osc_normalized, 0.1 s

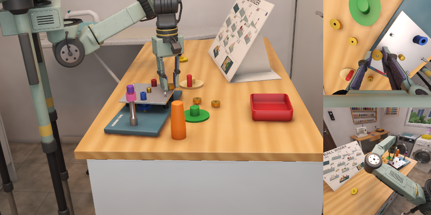R 520 -357 76, 0 1 -100, -100 -9 0, 26. Base. Camera 253 -1434 473, 20 90 -40, 97 -24 -6

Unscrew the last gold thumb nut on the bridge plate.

[0.000, 0.000, 0.000, 0.000, 0.003, 0.363, 0.69, 0.000, 0.000, 0.000]
